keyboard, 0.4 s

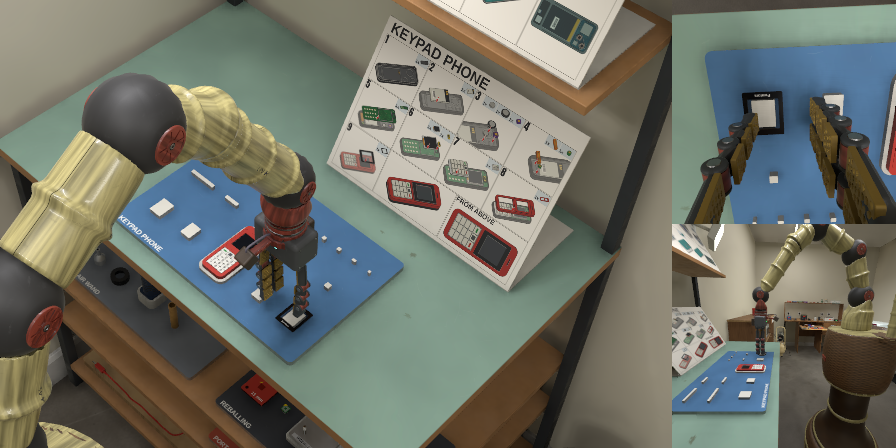R -34 1444 1075, -1 100 1, -73 -1 69, 49. Camera 1502, 3 76 65, 100 -3 0

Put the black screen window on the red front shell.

> d9 f8 s12
